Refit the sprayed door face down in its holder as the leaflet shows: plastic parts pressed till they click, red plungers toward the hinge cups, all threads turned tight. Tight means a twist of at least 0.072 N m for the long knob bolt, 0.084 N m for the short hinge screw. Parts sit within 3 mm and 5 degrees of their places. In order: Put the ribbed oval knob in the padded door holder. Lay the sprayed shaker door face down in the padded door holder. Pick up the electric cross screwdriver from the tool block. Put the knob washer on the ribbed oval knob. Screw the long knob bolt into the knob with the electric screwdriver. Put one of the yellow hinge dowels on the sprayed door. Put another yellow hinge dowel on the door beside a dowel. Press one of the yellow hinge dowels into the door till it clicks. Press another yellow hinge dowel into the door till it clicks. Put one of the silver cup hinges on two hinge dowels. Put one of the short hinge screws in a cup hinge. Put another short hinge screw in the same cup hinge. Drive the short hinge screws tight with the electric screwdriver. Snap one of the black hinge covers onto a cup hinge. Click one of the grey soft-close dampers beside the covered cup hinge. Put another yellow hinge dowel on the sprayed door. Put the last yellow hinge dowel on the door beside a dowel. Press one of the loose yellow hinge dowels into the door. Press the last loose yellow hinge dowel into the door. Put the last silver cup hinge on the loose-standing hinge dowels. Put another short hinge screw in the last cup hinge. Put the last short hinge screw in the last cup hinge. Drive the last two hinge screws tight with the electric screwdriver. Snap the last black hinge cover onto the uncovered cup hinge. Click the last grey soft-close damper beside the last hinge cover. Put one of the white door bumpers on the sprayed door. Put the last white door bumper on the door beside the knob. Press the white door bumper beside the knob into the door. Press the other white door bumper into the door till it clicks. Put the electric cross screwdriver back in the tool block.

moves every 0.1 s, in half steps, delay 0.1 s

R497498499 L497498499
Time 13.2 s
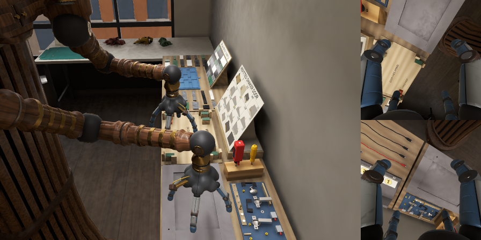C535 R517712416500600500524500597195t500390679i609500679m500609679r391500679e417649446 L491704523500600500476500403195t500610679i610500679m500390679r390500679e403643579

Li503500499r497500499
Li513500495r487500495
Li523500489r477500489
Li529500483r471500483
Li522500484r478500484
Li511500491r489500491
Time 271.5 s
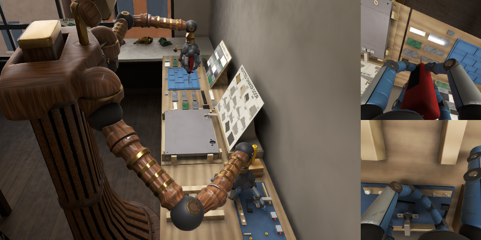C535 R568770473500600500563500577002t500490663i643500660m500511663r360500662e504693390 L515706702499600499407499538035t500529677i530497677m502474676r475498676e413620684

R499482498 Lt498476486
R497464499 Lt498476486
R496456501e512478498 Lt498476486
R494458508500502500500e516478503 Lt498476486i466499479
R488464525e520488514 Lt498476486
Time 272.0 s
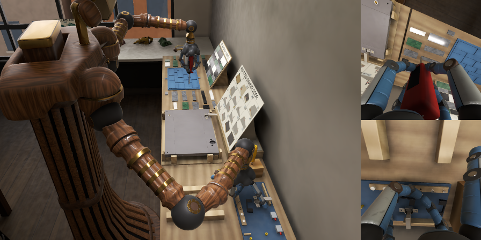C535 R568764473500600500563500578002t500490663i642500661m500511663r360500663e505690389 L515706702499600499407499538035t500529677i530497677m502474676r475498676e413620684

R480470545501504502500e524498527 Lt498476486
R473474569501506502500e534502541 Lt498476486
R466474584500508500500e537506551 Lt498476486
R463474594500508500500e540506560 Lt498476486
R463474594500508500500e540506566 Lt498476486
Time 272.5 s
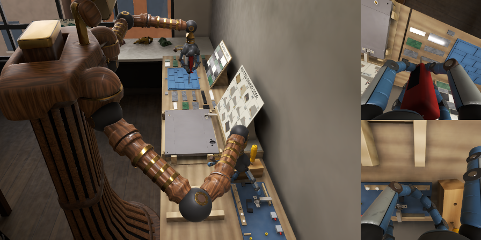C535 R562756488500600500567500574002t500490663i642500661m500511663r360500663e512689396 L515706702499600499407499538035t500529677i530497677m502474676r475498676e413620684

R463474594500508500500e540506571 Lt498476486
R463474594500510500500e539506575 Lt498476486
R466478597502510499500e539502580 Lt498476486
R469482598503508501500e536502585 Lt498476486
R471486599503508501500e534502590 Lt498476486
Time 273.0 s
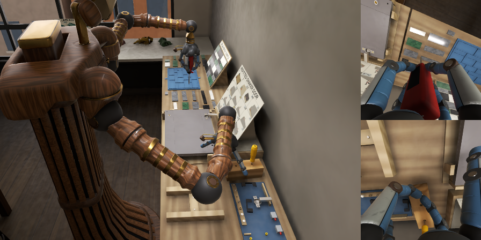C535 R552749515500600499574500568002t500490663i642500661m500511663r360500663e522690416 L515706702499600499407499538035t500529677i530497677m502474676r475498676e413620684

R474488600502508499500e530500591 Lt498476486
R476492602502508499500e526500597 Lt498476486
R480496600502510499500e521500601 Lt498476486
R480500600502510499500e516498600 Lt498476486
R481498602502510499500e512494602 Lt498476486
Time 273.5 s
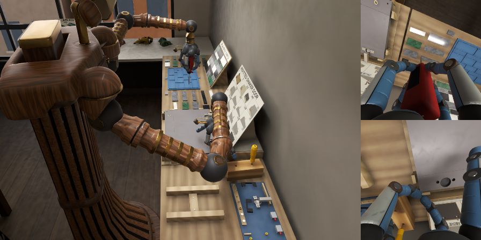C535 R546747543499600499579501561002t500490663i642500661m500511663r360500663e530690441 L515706702499600499407499538035t500529677i530497677m502474676r475498676e413620684

R481498602501508497500e507492604 Lt498476486
R483498601501508497500e502492603 Lt498476486
R483498601502510499500e498488603 Lt498476486
R485498603504510499500e493486602 Lt498476486
R487498602504508499500e489482601 Lt498476486
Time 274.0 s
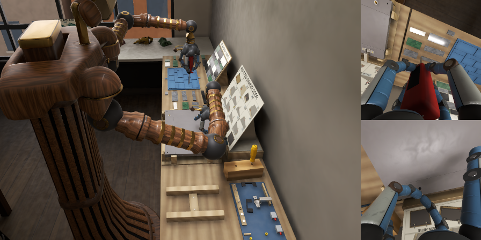C535 R541747572499600499585501553002t500490663i642500661m500511663r360500663e532688469 L515706702499600499407499538035t500529677i530497677m502474676r475498676e413620684

R491498603502508499500e483478603 Lt498476486
R496496603501510497500e478474607 Lt498476486
R498496604503510497500e472472607 Lt498476486
R502496603503508497500e464470608 Lt498476486
R503494601503508497500e456466611 Lt498476486
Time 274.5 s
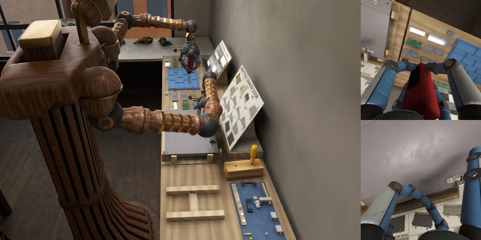C535 R539747602499600499589502545002t500490663i642500661m500511663r360500663e527681498 L515706702499600499407499538035t500529677i530497677m502474676r475498676e413620684

R504496596503508497500e447464610 Lt498476486
R505496592503508497500e439460610 Lt498476486
R504498577503508497500 Lt498476486
R503500563503506497500 Lt498476486
R505504549503504497500 Lt498476486
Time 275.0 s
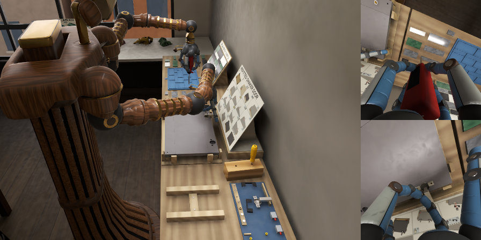C535 R540747628499600498592502538002t500490663i642500661m500511663r360500663e512671528 L515706702499600499407499538035t500529677i530497677m502474676r475498676e413620684

R502516525 Lt498476486
R501524504 Lt498476486
R502516495 Lt498476486
Lt498476486
Lt498476486
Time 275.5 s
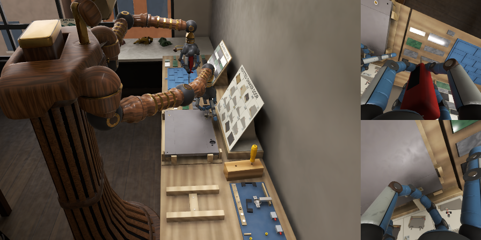C535 R540751636500600499593501536002t500490663i642500661m500511663r360500663e502668539 L515706702499600499407499538035t500529677i530497677m502474676r475498676e413620684

R497498492 Lt498476486
Lt498476486
Lt498476486
Lt498476486
Lt498476486
Lt498476486
Lt498476486
Lt498476486
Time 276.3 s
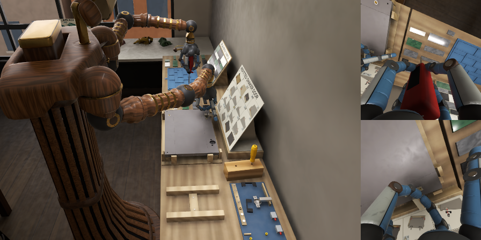C535 R541751636500600500593500536002t500490663i642500661m500511663r360500663e503669538 L515706702499600499407499538035t500529677i530497677m502474676r475498676e413620684

Lt498476486
Lt498476486
Lt498476486
Lt498476486
Lt498476486
R495496493 Lt498476486
R495494491 Lt498476486
Lt498476486
Lt498476486
Lt498476486
Lt498476486
R496502495 Lt498476486
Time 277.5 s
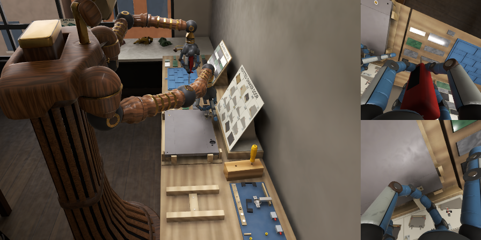C535 R541751635500600500593500536002t500490663i642500661m500511663r360500663e503669537 L515706702499600499407499538035t500529677i530497677m502474676r475498676e413620684

R495512493 Lt498476486
R495516493 Lt498476486
R498512494 Lt498476486
R498506494 Lt498476486
R495504493 Lt498476486
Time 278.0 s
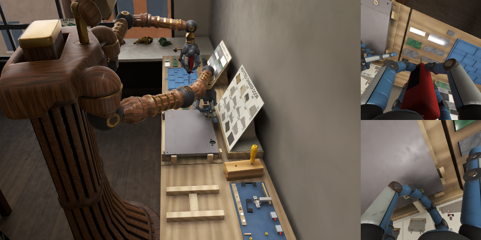C535 R541754635500600500593500536002t500490663i642500661m500511663r360500663e502670538 L515706702499600499407499538035t500529677i530497677m502474676r475498676e413620684

R495506493 Lt498476486
R498506494 Lt498476486
R496504495 Lt498476486
Lt498476486
Lt498476486
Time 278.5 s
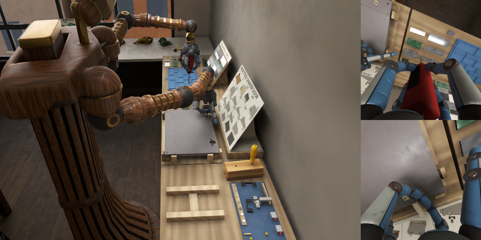C535 R541756635500600500593500536002t500490663i642500661m499512663r360500663e501671538 L515706702499600499407499538035t500529677i530497677m502474676r475498676e413620684

Lt498476486
Lt498476486
Lt498476486
R494500494 Lt498476486
Lt498476486
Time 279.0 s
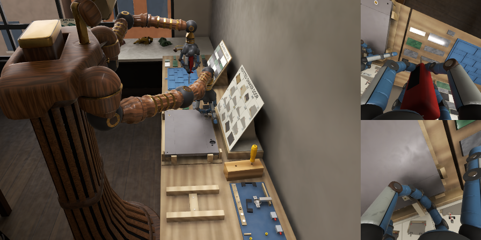C535 R541756635500600500593500536002t500490662i642500661m499512663r360500663e501671538 L515706702499600499407499538035t500529677i530497677m502474676r475498676e413620684

Lt498476486
Lt498476486
Lt498476486
Lt498476486
Lt498476486
Lt498476486
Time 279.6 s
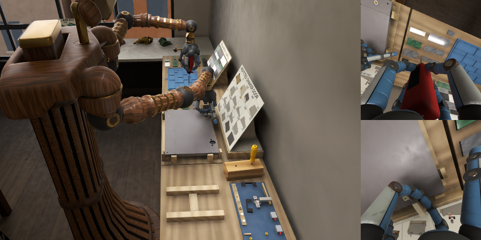C535 R540756635500600500593500536002t500490663i642500661m499512663r360500663e501671538 L515706702499600499407499538035t500529677i530497677m502474676r475498676e413620684

Lt498476486
Lt498476486
Lt498476486
R494496494 Lt498476486
R494494496 Lt498476486
Lt498476486
R499496496 Lt498476486
R498498494 Lt498476486
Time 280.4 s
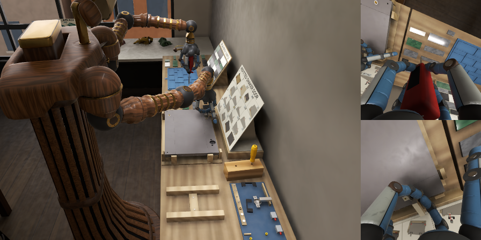C535 R540756635500600500593500536002t500490663i642500661m499511663r360500663e501671538 L515706702499600499407499538035t500529677i530497677m502474676r475498676e413620684

R496500495 Lt498476486
R495502493 Lt498476486
R495500493 Lt498476486
Lt498476486
Lt498476486
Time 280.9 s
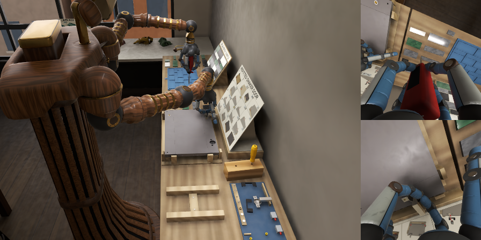C535 R540757636500600500593500536002t500490663i642500661m500511663r360500663e501671539 L515706702499600499407499538035t500529677i530497677m502474676r475498676e413620684

Lt498476486
Lt498476486
Lt498476486
Lt498476486
Lt498476486
Lt498476486
Rt500500499m501499499 Lt498476486
Rt500500501m500499500 Lt498476486
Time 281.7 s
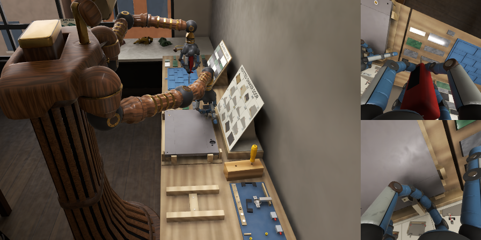C535 R540757636500600500593500536002t500490663i642500661m500511663r360500663e501671539 L515706702499600499407499538035t500529677i530497677m502474676r475498676e413620684

Rt500499500m500501500 Lt498476486
Rt500498500m500502500 Lt498476486
Rt500497499m500503500 Lt498476486
Rt500496500i501500499m500504500r498500498 Lt498476486
Ri503500498r496500497 Lt498476486
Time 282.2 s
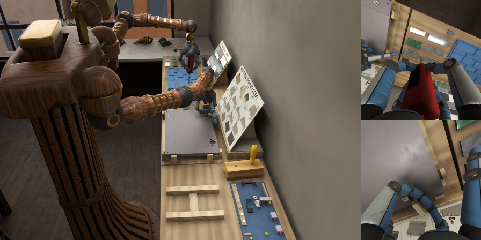C535 R540757636500600500593500536006t500488663i642500661m500513663r360500663e501671539 L515706702499600499407499538035t500529677i530497677m502474676r475498676e413620684

Rt500498500i503500497r495500496 Lt498476486i466498479
Ri503500497r496500497 Lt498476486
Lt498476486
Rr499500499 Lt498476486
Ri501500499 Lt498476486
R495484493 Lt498476486
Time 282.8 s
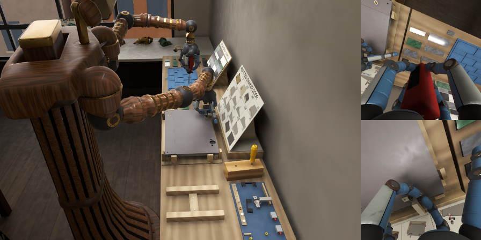C535 R540757636500600500593500536012t500484663i645500658m500516663r355500658e501671539 L515706702499600499407499538035t500529677i530497677m502474676r475498676e413620684

R495464493 Lt498476486
R500454481t500497500m500503500 Lt498476486
R504460456e547498454 Lt498476486
R509472435t500498500m500502500 Lt498476486
R513486415501498502500 Lt498476486
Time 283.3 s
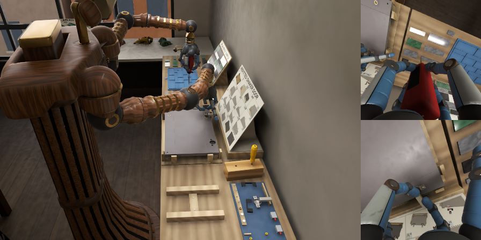C535 R541749632501600500593499536016t500482663i646500657m500518663r354500658e509671531 L515706702499600499407499538035t500529677i530497677m502474676r475498676e413620684

R514500400 Lt498476486
R515506393499496503500e549534404 Lt498476486
R517506392e542526407 Lt498476486
R517504392499496503500e533526408 Lt498476486
R517504390e527526408 Lt498476486
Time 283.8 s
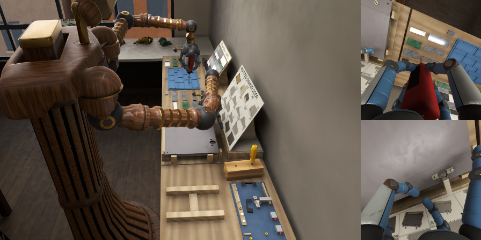C535 R545748606501600501592499539017t500482663i646500657m500518663r354500658e525680502 L515706701499600499407499538035t500529677i530497677m502474676r475498676e413620684

R517506390497498503500e521524410 Lt498476486
R519506390496496501500e516522412 Lt498476486
R517506390e511520411 Lt498476486
R517504392499496503500e507518411 Lt498476486i466499479
R517506390e503516412 Lt498476486
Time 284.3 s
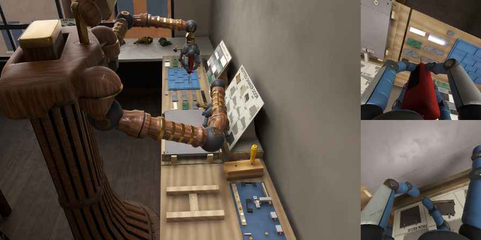C535 R550749578501600501591499542017t500482663i646500657m500518663r354500658e531687474 L515706702499600499407499538035t500529677i530497677m502474676r475498676e413620684

R517506390498498501500 Lt498476486
R517504392498496501500 Lt498476486
R517504392e491510414 Lt498476486
R517506390499498503500e489504415 Lt498476486
R517506390498496501500 Lt498476486
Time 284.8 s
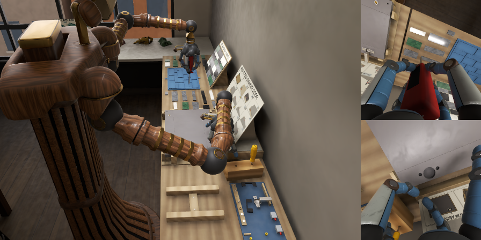C535 R555751549501600501590499545017t500482663i646500657m500518663r354500658e530692447 L515706702499600499407499538035t500529677i530497677m502474676r475498676e413620684

R517504390498496501500 Lt498476486
R517504392 Lt498476486
R517504392498498501500e477496423 Lt498476486
R517504392498496501500e475492424 Lt498476486
R517504392498496501500e470494428 Lt498476486
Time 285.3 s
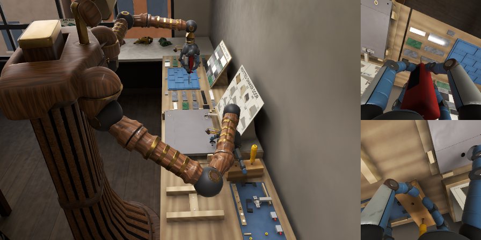C535 R561752520501600501588499547017t500482663i646500657m500518663r354500658e523694422 L515706702499600499407499538035t500529677i530497677m502474676r475498676e413620684

R516506395499496503500e467496431 Lt498476486
R516512395e466496433 Lt498476486
R515516397498498501500 Lt498476486
R514520408 Lt498476486
R510524426500498500500 Lt498476486
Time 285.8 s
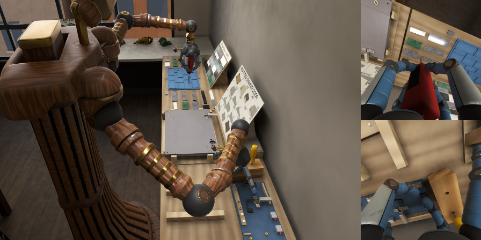C535 R566755491500600500586500550017t500482663i646500657m500518663r354500658e513693401 L515706702499600499407499538035t500529677i530497677m502474676r475498676e413620684

R506528458 Lt498476486
R501528485 Lt498476486
R499518498 Lt498476486
R499506498 Lt498476486
Lt498476486
